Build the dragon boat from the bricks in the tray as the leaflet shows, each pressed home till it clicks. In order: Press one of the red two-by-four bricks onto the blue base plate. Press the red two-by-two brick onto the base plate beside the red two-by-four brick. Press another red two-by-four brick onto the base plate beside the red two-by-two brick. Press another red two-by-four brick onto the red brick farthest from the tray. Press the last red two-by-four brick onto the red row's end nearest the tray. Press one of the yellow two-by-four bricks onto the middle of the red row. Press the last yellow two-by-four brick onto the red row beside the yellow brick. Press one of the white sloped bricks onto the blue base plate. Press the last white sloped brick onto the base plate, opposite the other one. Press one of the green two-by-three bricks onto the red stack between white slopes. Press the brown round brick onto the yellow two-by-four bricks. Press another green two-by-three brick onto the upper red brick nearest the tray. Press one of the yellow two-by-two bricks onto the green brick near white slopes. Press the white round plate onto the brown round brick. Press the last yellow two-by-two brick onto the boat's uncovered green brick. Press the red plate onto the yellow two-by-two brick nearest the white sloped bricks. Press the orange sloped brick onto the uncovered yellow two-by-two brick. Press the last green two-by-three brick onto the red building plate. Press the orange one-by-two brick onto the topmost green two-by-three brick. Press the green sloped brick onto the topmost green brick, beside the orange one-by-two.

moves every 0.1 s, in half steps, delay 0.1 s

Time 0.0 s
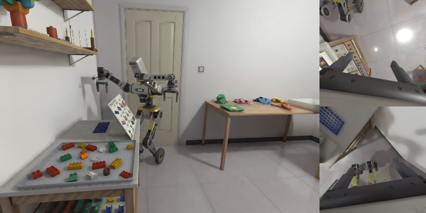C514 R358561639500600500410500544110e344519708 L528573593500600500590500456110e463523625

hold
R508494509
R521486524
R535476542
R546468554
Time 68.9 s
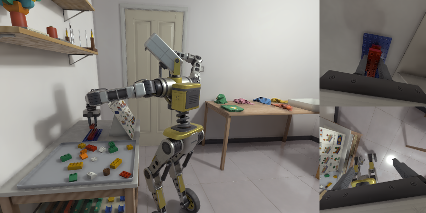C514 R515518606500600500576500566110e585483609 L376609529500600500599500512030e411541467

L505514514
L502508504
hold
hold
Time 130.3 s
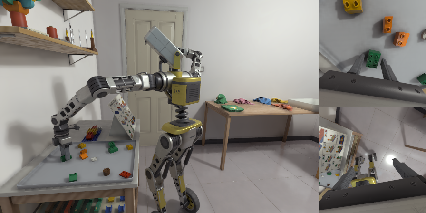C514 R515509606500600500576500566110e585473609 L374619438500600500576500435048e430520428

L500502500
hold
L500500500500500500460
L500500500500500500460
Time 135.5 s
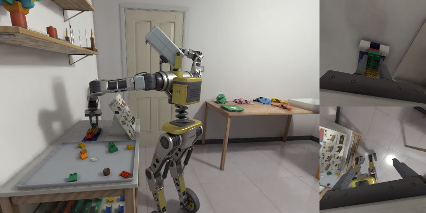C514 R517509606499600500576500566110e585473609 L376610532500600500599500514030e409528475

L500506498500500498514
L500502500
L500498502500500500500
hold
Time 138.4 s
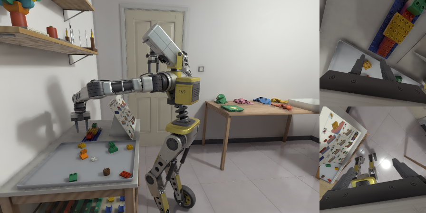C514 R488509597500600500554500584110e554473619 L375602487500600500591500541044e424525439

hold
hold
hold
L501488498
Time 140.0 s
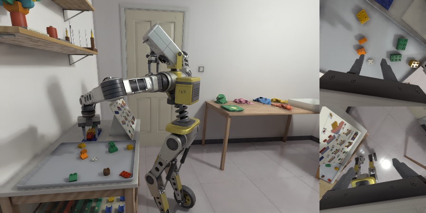C514 R489509597500600500555500584110e555473619 L408597447500600500592500540048e459519401

L569504415e599490462
L567508414e598486470
L569512415500502500500e599486479
L569514416e597482486
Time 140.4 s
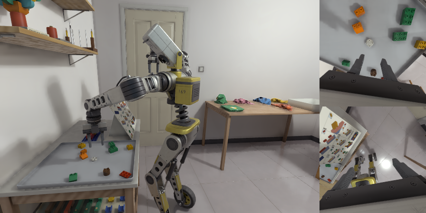C514 R489509597500600500555500584110e555473619 L423598428500600500592500540048e481516394

L567518416e587480493
L562526423e573486499
L554532433e557492502
L536536454
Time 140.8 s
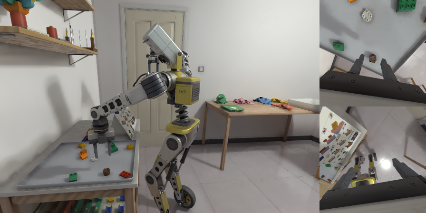C514 R489509597500600500555500584110e555473620 L437604411500600500592500539048e497513393

L520536475
L506526489
L501512498
L500504500
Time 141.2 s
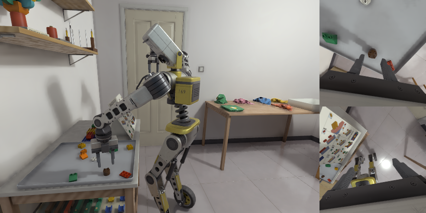C514 R489509597500600500555500584110e555473620 L439609408500600500592500539048e498514393

hold
hold
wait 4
L497522501500502500500
L497542503
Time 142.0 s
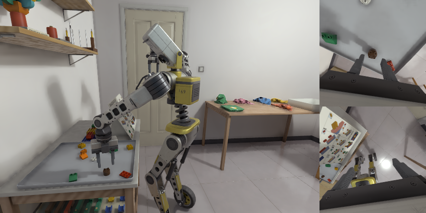C514 R489509597500600500555500584110e555473620 L439611408500600500592500539048e496514393

L495544502e477520498
L497534501
L500522500
L500514500
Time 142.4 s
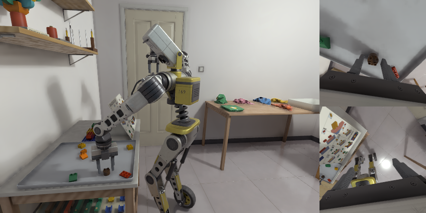C514 R489509597500600500555500584110e555473619 L439619408500600500592500539048e492518393

hold
hold
hold
L503500499500500500460
L503500499500500500460
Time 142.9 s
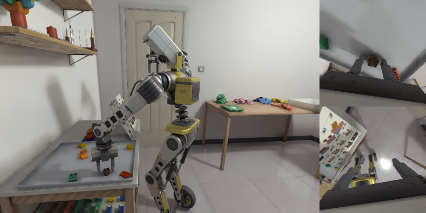C514 R489509597500600500555500584110e555473619 L438619408500600500592500539048e491518393

L500500500500502500460
L500500500500502500490
L500500500500500500490
L500500500500498500490
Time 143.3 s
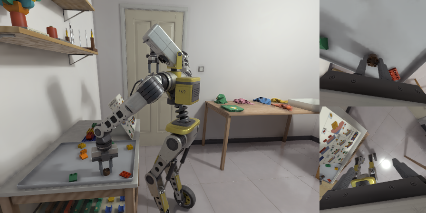C514 R489509597500600500555500584110e555473619 L439619408500600500593500538029e492518393

hold
hold
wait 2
L500486500
L499472504
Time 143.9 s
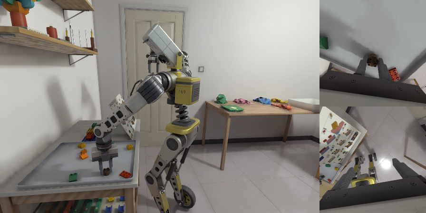C514 R489509597500600500555500584110e555473619 L439619408500600500592500539029e492517393

L490462516500502500500
L479456533e500496500
L462458557500504500500e477502500
L449464575500506500500e451508501
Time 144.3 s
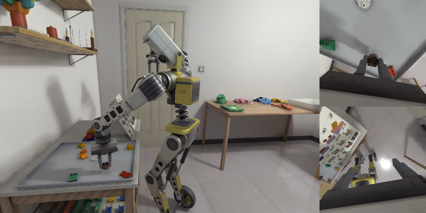C514 R489509597500600500555500584110e555473619 L436611413500600500593500538029e491516393

L441472585500506500500e428512506
L439478586500506500500e417514510
L437484586500506500500e408514518
L436488587500506500500e406512525
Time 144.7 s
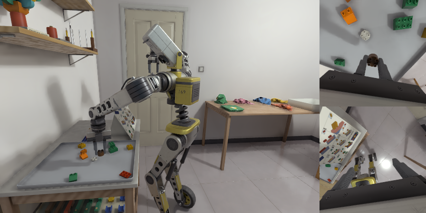C514 R489509597500600500555500584110e555473619 L423605432500600500594500533029e474519395

L436492587502506501500e404512535
L437494586502506501500e407508541
L436494587
L436496587500506500500
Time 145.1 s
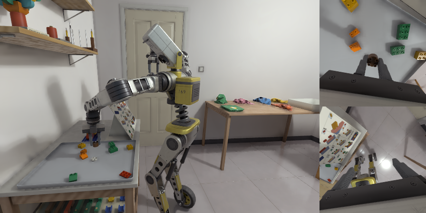C514 R489509597500600500555500584110e555473619 L409603450500600500596500529029e453521404

L438496588500506500500
L440498589499506502500
L442498590499506502500
L444498590502506501500e433496578
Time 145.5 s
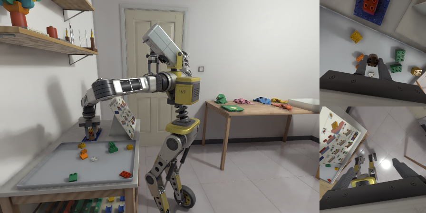C514 R489509597500600500555500584110e555473619 L396603470500600500597500525029e436522419

L445500593502506501500e439498586
L446500595499506502500
L454504596500506500500
L458502598502506501500
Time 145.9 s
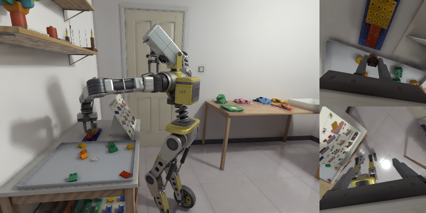C514 R489509597500600500555500584110e555473619 L384603490500600500598500521029e424523439

L464504593499506502500
L471508585499504502500
L481514563
L488516540502502501500
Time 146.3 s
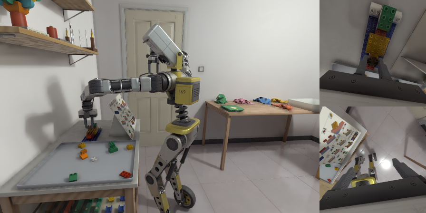C514 R489509597500600500555500584110e555473619 L377604510500600500598500517029e419526457

L493512519
L498508506
hold
hold
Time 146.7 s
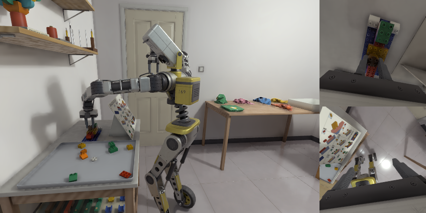C514 R489509597500600500555500584110e555473619 L376606513500600501599500516029e419527460

hold
hold
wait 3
L509500505500504500500
L516502508498506499500
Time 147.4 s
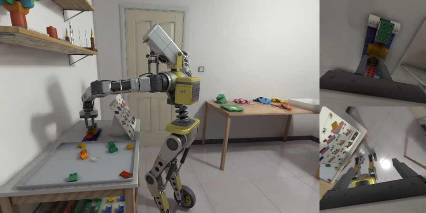C514 R489509597500600500555500584110e555473619 L376606514500600501599500515029e419527460

L512504507
L504506501
L500510500
L500512500
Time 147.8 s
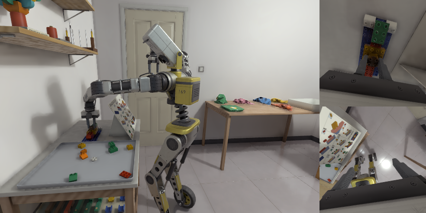C514 R489509597500600500555500584110e555473619 L378608514500600500599500514029e419528460

L500518500
L503524499
L503532497498500499500
L506542496
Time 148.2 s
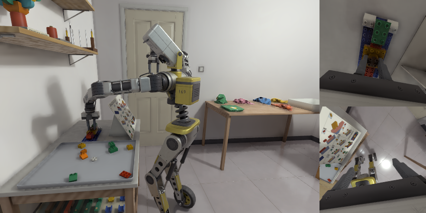C514 R490509597499600500554500584110e555473619 L378610514500600500599500514029e419529461

L506544494
L506544494497500497500
hold
hold
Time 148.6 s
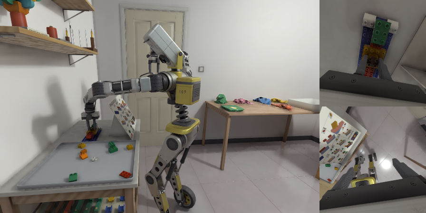C514 R490509597499600500555500584110e555473620 L378610514500600500599500514030e419529462

L503524497498500499500
L501506498500500500514
L500502500
L499498502
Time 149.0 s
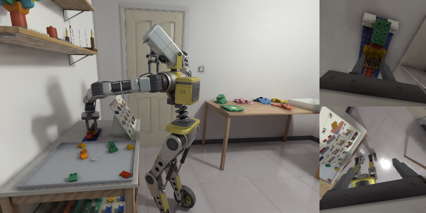C514 R489509597500600500555500584110e555473619 L378610514500600500599500514044e419529461

hold
hold
hold
hold
hold
